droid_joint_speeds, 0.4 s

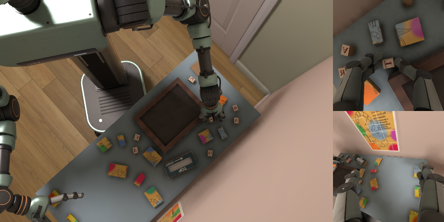R joints 17 7 94 51 -80 52, 596 -121 283, 41 68 -61, 74 -64 -22, 126, tips 0 -75 146, 12 74 147, -12 74 147. L joints -25 41 90 32 -45 92, 351 492 29, 34 11 -93, -4 -99 -13, 26, tips 0 22 145, 12 -21 147, -12 -21 147. Torso joints 885. Base. Camera 486 249 1361, -16 3 -99, 21 98 0

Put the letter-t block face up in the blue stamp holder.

[0.00, 0.00, 0.00, 0.00, 0.00, 0.00, 0.00, 0.000, 0.000, 0.000, 0.000, 0.000, 0.000, 0.000, 0.000, 0.000, 0.01, -0.01, -0.01, 0.00, 0.00, -0.01, 0.83, 0.000, -0.012, 0.002, 0.000, 0.015, 0.002, 0.000, 0.015, 0.002, 0.000, 0.000, 0.000, 0.000]
